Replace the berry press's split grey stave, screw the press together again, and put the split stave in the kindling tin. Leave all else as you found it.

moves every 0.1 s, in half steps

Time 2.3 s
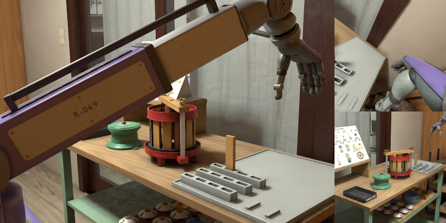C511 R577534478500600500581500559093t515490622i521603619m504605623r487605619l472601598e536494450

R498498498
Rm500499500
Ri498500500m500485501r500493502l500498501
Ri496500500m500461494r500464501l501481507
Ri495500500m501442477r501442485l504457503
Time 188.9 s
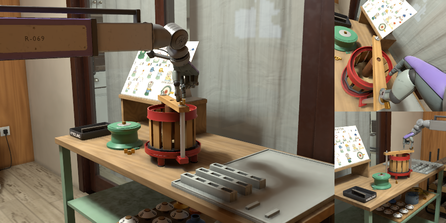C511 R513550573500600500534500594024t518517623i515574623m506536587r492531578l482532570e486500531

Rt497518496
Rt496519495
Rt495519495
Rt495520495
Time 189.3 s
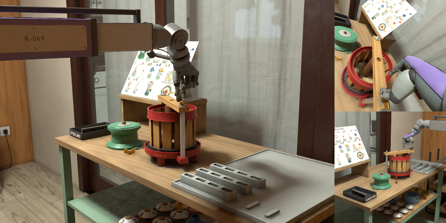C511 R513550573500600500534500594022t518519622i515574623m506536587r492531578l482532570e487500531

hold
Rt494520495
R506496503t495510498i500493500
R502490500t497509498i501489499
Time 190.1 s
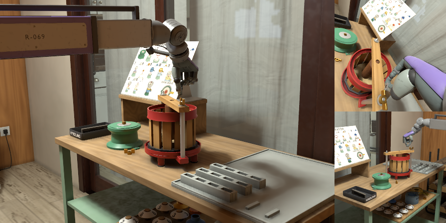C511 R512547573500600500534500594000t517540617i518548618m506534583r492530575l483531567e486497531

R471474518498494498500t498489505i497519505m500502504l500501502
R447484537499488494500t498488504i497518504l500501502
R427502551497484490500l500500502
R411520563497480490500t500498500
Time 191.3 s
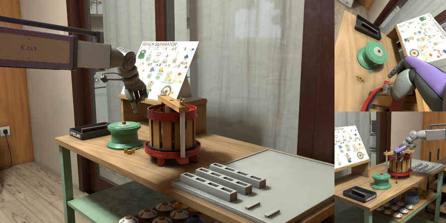C511 R469571604519598499501501600007t515529622i515566623m506536587r492532578l482532570e450515555

R474616517500494498500
R483614510502496498500
R487608506
R492586503500498498500
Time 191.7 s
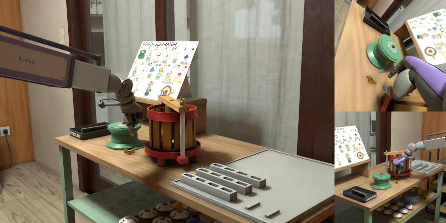C511 R466593607521598500498500600007t515529622i515566623m506536587r492532578l482532570e447534558

R494566501
R496540499500498500500
R498520498
hold
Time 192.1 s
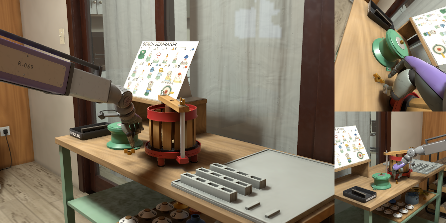C511 R465601607521598500497500600007t515529622i515566623m506536587r492532578l482532570e446543559

hold
R500498498
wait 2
R500504498
R500514498
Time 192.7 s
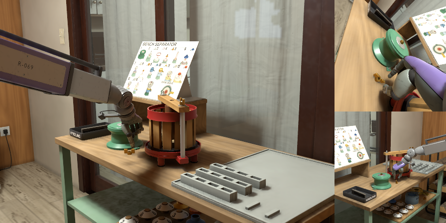C511 R465602607521598500497500600007t515529622i515566623m506536587r492532578l482532570e446543559

R500522500
R500524500
R500524500
R502520500
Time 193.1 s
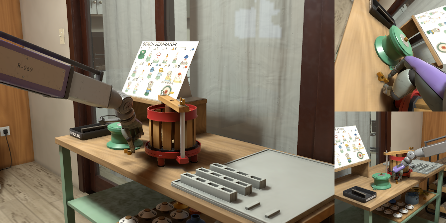C511 R465607607521598500497500600007t515529622i515566623m506536587r492532578l482532570e447548560

hold
R500502498
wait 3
Rt500504500i501496500
Rt500505500i501495499
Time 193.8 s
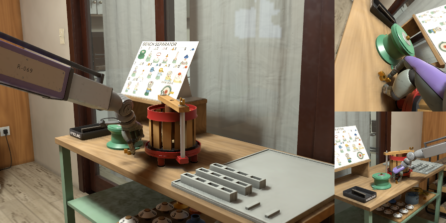C511 R465608608521598500497500600006t515530622i515565623m506536587r492532578l482532570e447549560

Rt500505500i501495499
Rt500505500
Rt500504500i499503501
Rt500505500
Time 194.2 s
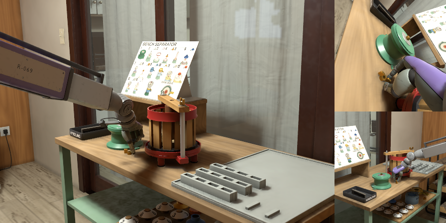C511 R465608608521598500497500600000t515536622i516561622m506536587r492532578l482532570e447549560

Rt500505500
Rt500505500i500498500
Rt500505499i501496499
Ri501495499
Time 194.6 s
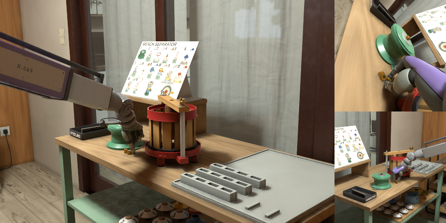C511 R465608608521598500497500600000t516540623i516562622m506537587r492532578l482532570e447549560

hold
Ri499504501
Ri499506501m500499499
Rt500509496i500499500m500498497r500499497l501500498
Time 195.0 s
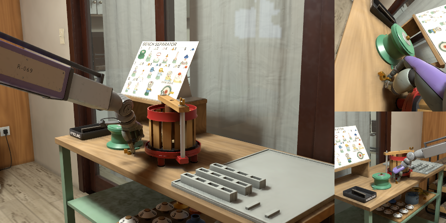C511 R465608608521598500497500600000t516541622i516563622m506537587r492532578l482532570e447549560

Rt501516494i502489498m500498496r500499496l502499496
Rt499500500i500499500m500499500r499500500l500501501
Rt499500500i500499500
Rt500506497i501494499m500498498r500500499l500501501
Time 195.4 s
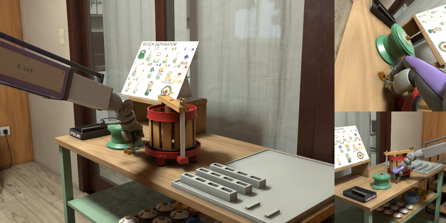C511 R465608608521598500497500600000t516541622i516561622m506537586r491531577l482532569e447549560

Rt501514494i502486496m500498496r500499496l501499496
Rt501515494i502486496m500498496l502499496
Rt501515494i502487496m500498496r500499496l502500496
Rm500498496r500499496l502500496
Rm501498496r500499496
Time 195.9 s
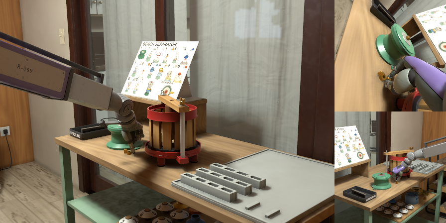C511 R465608608521598500497500600000t516542622i516558622m506536583r491530573l483531564e447549560

Rm501498496r500499496l501499496
Rm501499496r500499496l500499496
hold
R500492498m500499496r500499496l500500498
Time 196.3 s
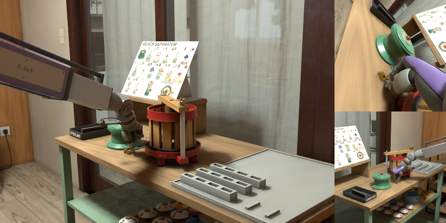C511 R465608608521598500497500600000t516542622i517558622m507536581r492529568l483530559e447549560

R500482498m500499496r500500496l500501498
R500464498
R502446498i502487496m500499496r500500496
R506420501
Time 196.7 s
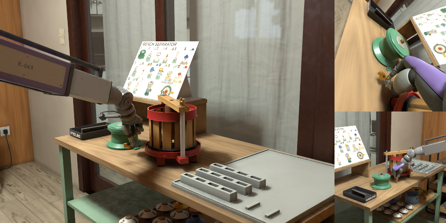C511 R466601608521598500497500600000t516543622i517559622m506535577r492529565l483531557e447544560

R510400501500498500500m500499496
R516382504m500499496
R521378507
R531380510m500499496
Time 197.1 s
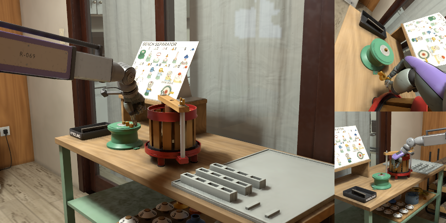C511 R469578609521598500496500600000t516543622i516559622m506534574r492528564l483531556e449526560

R541382514500498500500
R552386517
R562392522500496500500m501499498
R569396525
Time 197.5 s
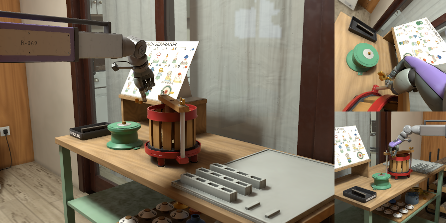C511 R480556613521598501494501600000t516543621i516559622m507533571r492529564l483531556e458507564

R573404526500496500500
R577424529
R579448529502496500500
R567482525
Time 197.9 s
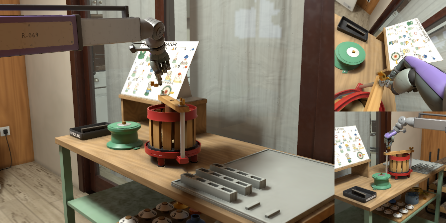C511 R495543620520598501492500600000t516543621i516559622m507533571r492529564l483531556e473494571

R548506517
R525518505
R508514499
hold
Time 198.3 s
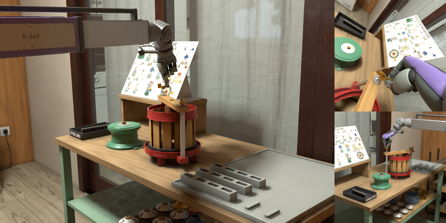C511 R500546621520598502492500600000t516543622i516559622m507533571r492529564l483531556e479496574

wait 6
R499496496
hold
hold
hold
R503502496
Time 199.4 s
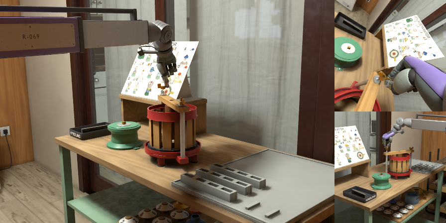C511 R499546621520598502492500600000t516543622i516559622m507533571r492529564l483531556e479496574

R505508495
R505510495
R501508496
R496504497
